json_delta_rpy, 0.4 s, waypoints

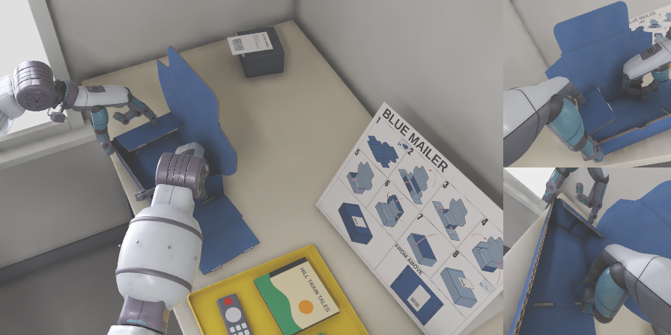R 722 36 35, 27 -5 -96, 50 86 9, 0, tips 23 40 132, 29 58 133, 9 57 78. L 654 229 89, 20 -27 -94, -98 3 -22, 75, tips 21 7 153, 23 -122 155, 8 -54 93. Base. Camera 300 -715 1141, 38 50 -77, 80 -61 0

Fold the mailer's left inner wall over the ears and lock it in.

{"right": {"position": {"x": -1.1, "y": 1.1, "z": -11.5}, "rotation": {"roll": 0.2, "pitch": 0.0, "yaw": 0.2}, "thumb": {"thumb_x": 4.0, "thumb_y": 14.6, "thumb_z": -5.5}, "index": {"index_x": 2.0, "index_y": -12.0, "index_z": -8.7}, "middle": {"middle_x": 0.1, "middle_y": -0.6, "middle_z": 0.8}}, "left": {"position": {"x": 2.1, "y": -4.5, "z": -7.7}, "rotation": {"roll": 2.9, "pitch": 3.7, "yaw": -1.1}, "grip": 0.61, "thumb": {"thumb_x": -0.1, "thumb_y": -0.5, "thumb_z": -0.5}, "index": {"index_x": 3.8, "index_y": 2.2, "index_z": 1.0}, "middle": {"middle_x": 0.5, "middle_y": 0.0, "middle_z": 0.1}}}
